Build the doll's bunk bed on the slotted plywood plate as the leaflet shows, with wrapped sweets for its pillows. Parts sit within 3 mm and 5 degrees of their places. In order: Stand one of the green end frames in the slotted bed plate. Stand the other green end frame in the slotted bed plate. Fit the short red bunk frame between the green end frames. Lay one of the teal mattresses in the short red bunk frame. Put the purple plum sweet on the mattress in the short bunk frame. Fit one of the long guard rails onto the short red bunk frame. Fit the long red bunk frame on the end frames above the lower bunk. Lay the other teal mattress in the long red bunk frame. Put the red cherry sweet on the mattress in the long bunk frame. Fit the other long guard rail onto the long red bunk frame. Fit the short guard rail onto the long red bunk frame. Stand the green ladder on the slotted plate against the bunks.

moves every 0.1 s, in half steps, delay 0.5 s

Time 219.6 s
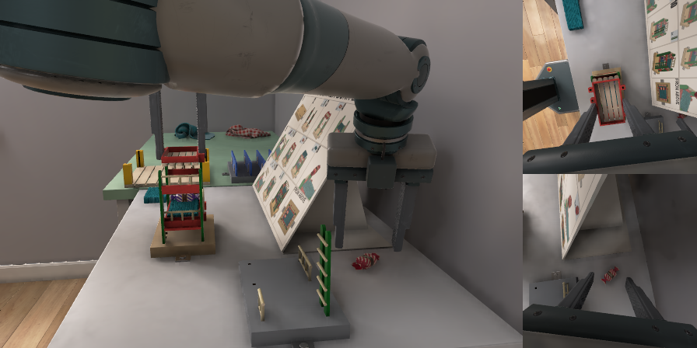C513 R544559394505594534599500485072e478486313 L470531422500600500599500513058e460462506

L497512502
L498526504501500502500
L497542502
L498550501
L497544500
L498534501
L498518501
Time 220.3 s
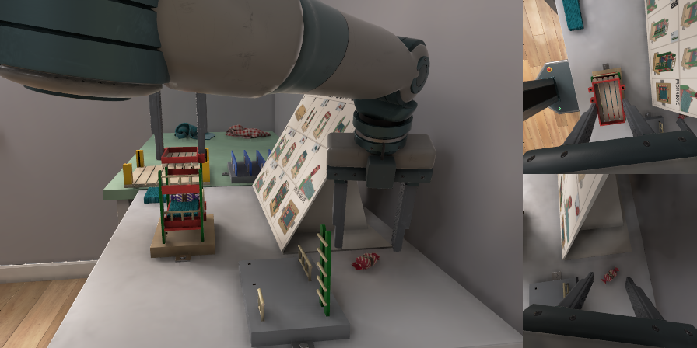C513 R544559394505594534599500485072e478486313 L470533423500600500599500513058e460463506

L498508501499500498510
R498496501
hold
hold
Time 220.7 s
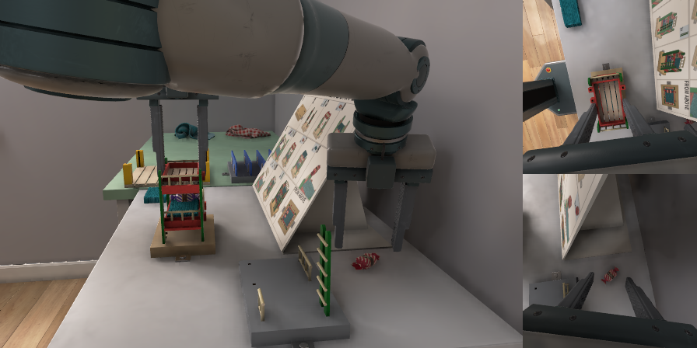C513 R544559394505594534599500485072e478486313 L470540423499600500599501513058e460468506

L497496500
R497498500500506503500 L497480500
R496498498500514507500 L497460500
R495498496500526510500 L497432502
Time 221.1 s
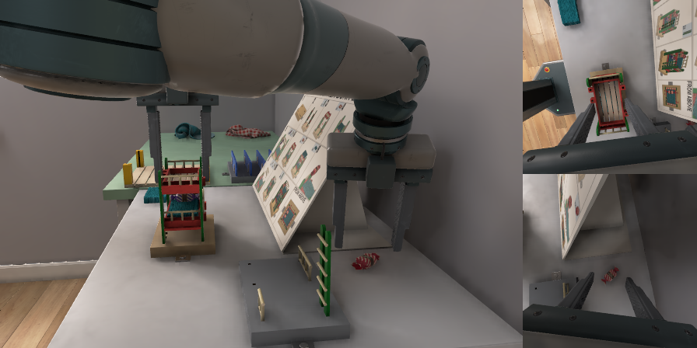C513 R544558394505594534599500485072e478486313 L470541423500600500599500513068e460469507

R494498495501536514500 L494412509
R494496492500542517500 L489416523
R496496491500544517500 L481434538
R496498491500546517500 L470472561
R495500489500546517500 L462502581e458500575
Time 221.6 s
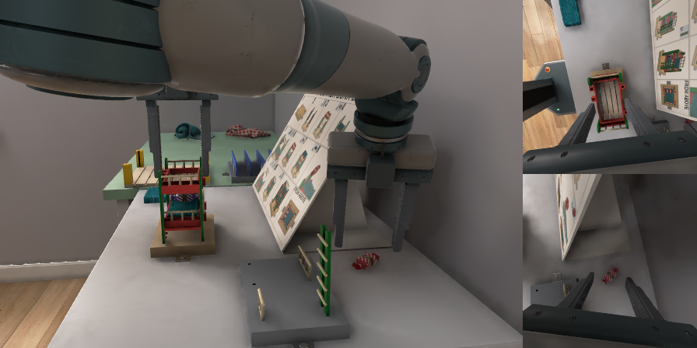C513 R544559394504594533597504477072e478486314 L470535423500600500599500513068e460466507

R495500489503546518500 L454530600
R495498489503546518500 L448544613
R495498486503548518500 L443552620
R495498486501548519500 L443556622
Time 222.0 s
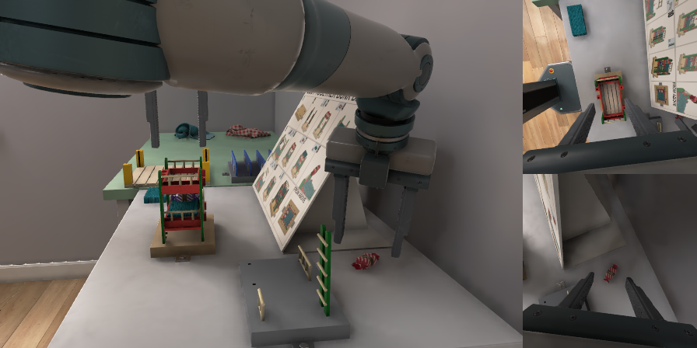C513 R543558392503594533588513454072e478486313 L468525429500600500599500513068e457459512

R497500485501546519500 L441558624
R496500488501546519500 L441558624
R498500487501546519500 L441556624
R496500488500546517500 L443556622e373528594
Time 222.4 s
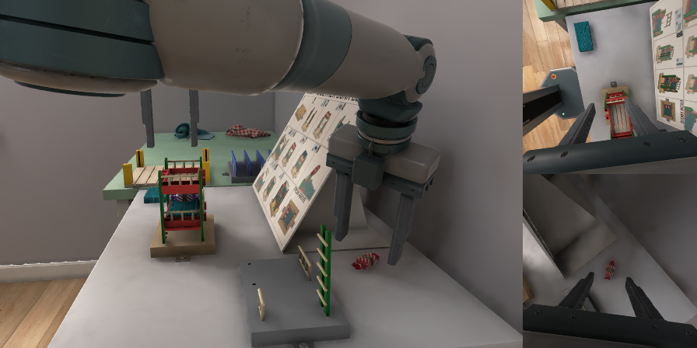C513 R543559391502594533571522433072e478486311 L460532447500600499599500513068e447463528

R496500488500546517500 L444558621e367526586
R496500491500546517500 L446560617e366520577
R497500492501546519500 L452564598
R498498494498546518500 L462564577
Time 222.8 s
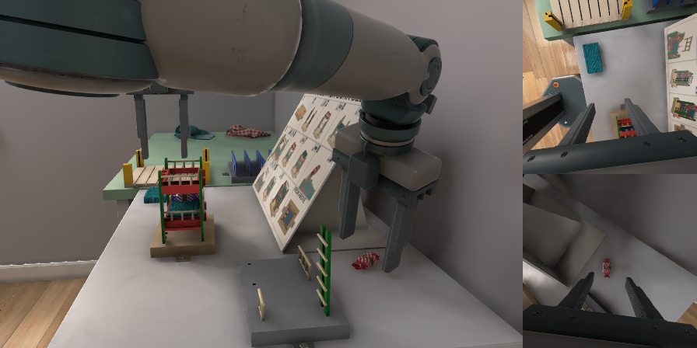C513 R542559389501594534552528419072e477486310 L452541464500600499599500513068e429469546

R499498496497546520500 L475558547
R499500498497546520500 L486550525
R500500500497546520500 L494532509
R501500502494546519500
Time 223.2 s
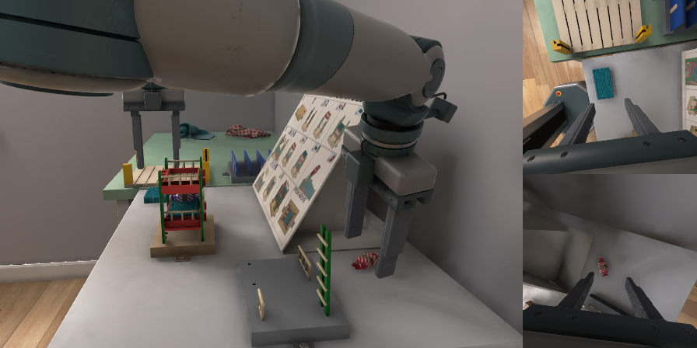C513 R542559387501594534526532409072e477486309 L444551483500600499599500513068e408473560

R501498504491546519500
R500498510491546519500
R501496514488546518500 L499498498
R501498514488544518500
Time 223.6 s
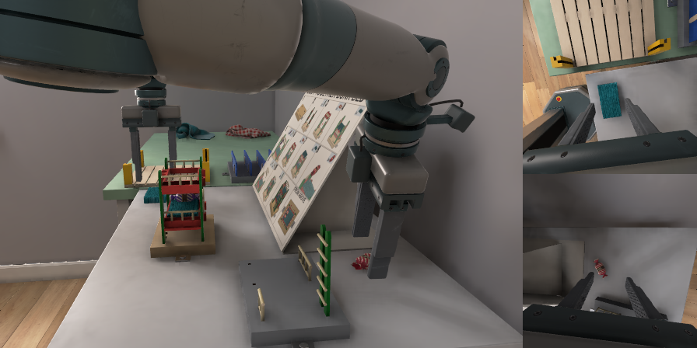C513 R542559387498595532495532405072e478485311 L441560490500600500599500513068e400477563

R501498519486544518500
R501498522486544518500
R501496526483544517500
R503496528482542516500
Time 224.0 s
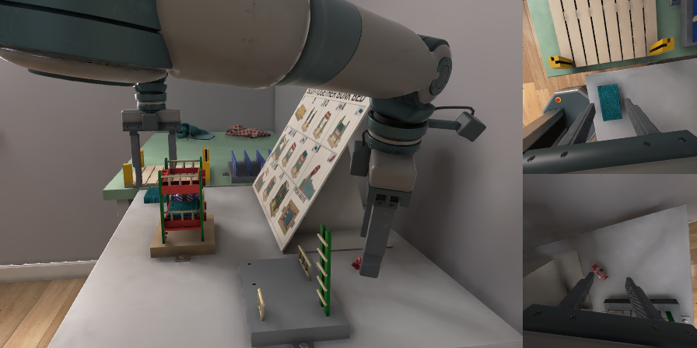C513 R543560388496596529471526408072e479484316 L441560490500600500599500513068e400477563

R501496529481536514500
R501494526484532512500
R501494522486524508500
R499496513489518505500
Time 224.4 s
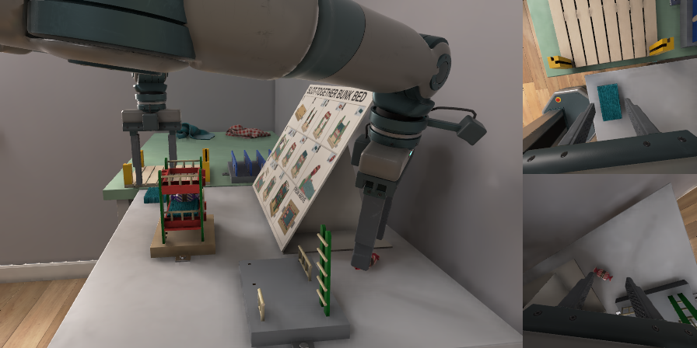C513 R543559393492597521444513418072e482483324 L441560490500600500599500513068e400477563

R499498508
R498498501
hold
hold
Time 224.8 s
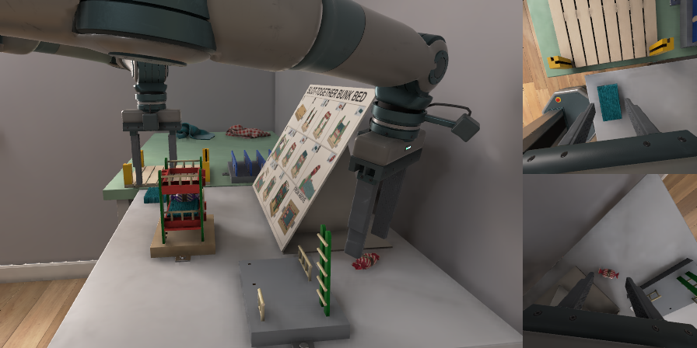C513 R544559397489598515431503427072e483481336 L441560490500600500599500513068e400477563

hold
hold
hold
R498498497 L499498496
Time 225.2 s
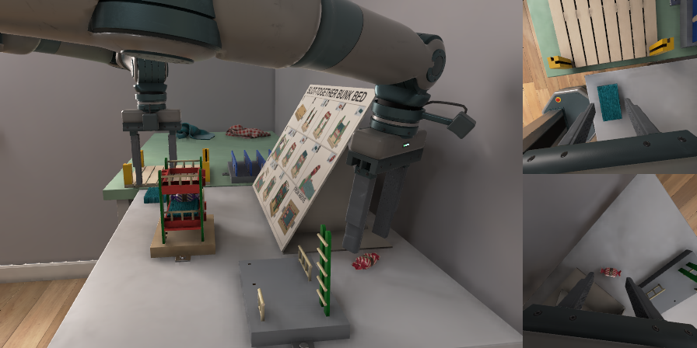C513 R544559398488598513428500430072e483481339 L441560490500600500599500513068e400477563

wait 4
L498512497
L498528497500498500500
L498536497
L498532497
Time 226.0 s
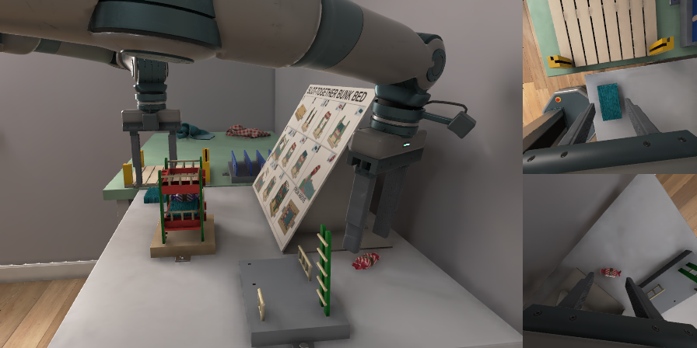C513 R544559398488598513428500430072e483480339 L441560489500600500599500513068e401477562

L498520497502500499500
hold
hold
hold
L499498498
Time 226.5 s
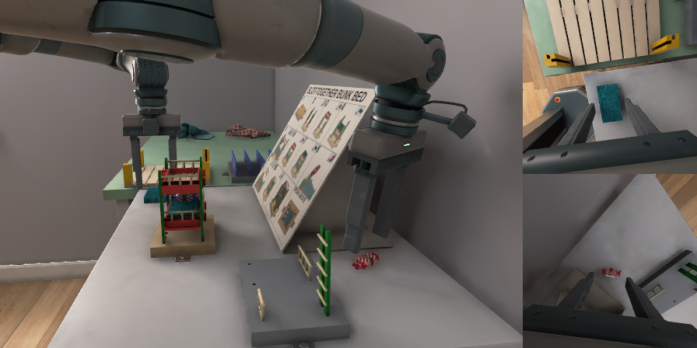C513 R544559398488598513428500430072e483481339 L441565489500600500599500513068e401480562

L499498498500500500497
hold
L499498498500500500497
hold
